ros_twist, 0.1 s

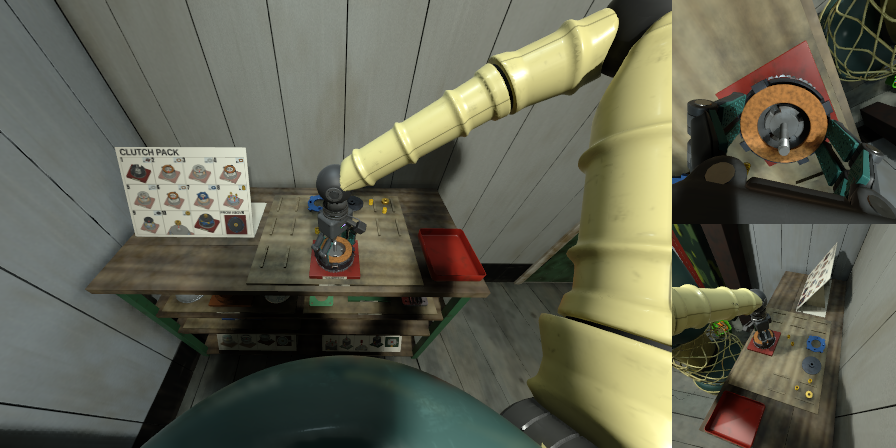R 552 -47 872, 0 0 -100, -63 77 0, 98. Base. Head -5 45. Camera 131 -8 1395, 71 -7 -71, -9 -100 0

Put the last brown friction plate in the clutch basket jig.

twist: {linear: {x: 0.000, y: 0.000, z: 0.000}, angular: {x: 0.00, y: 0.00, z: 0.00}}
gripper: {position: 0.112}
cmd_vel: {linear: {x: 0.000, y: 0.000}, angular: {z: 0.00}}
head: {pan: 0.00, tilt: 0.00}
